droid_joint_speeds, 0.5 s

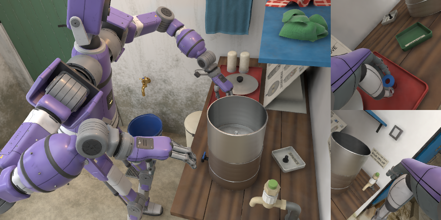R joints 147 108 -113 136 -98 57 -167, 379 -321 350, 29 10 -95, 90 30 31, 96, tips 15 -12 123, 21 106 124, 4 106 125, -13 107 122. L joints 79 70 -98 95 70 -22 9, 460 319 40, 0 1 -100, -89 45 0, 27, tips 15 -26 124, 24 -69 126, 6 -68 125, -10 -42 58. Torso joints 505. Base. Camera 538 -721 921, -26 70 -66, 96 25 -12

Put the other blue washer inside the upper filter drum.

[0.01, 0.00, 0.01, 0.00, 0.01, 0.01, 0.00, 0.00, 0.000, 0.000, 0.000, 0.000, 0.000, 0.000, 0.000, 0.000, 0.000, 0.000, 0.000, 0.000, 0.17, 0.01, 0.01, 0.23, -0.23, -0.23, 0.35, 0.87, 0.000, 0.000, 0.000, 0.000, 0.000, 0.000, 0.000, 0.000, 0.000, 0.000, 0.000, 0.000, -0.002, 0.000, 0.000, 0.000]
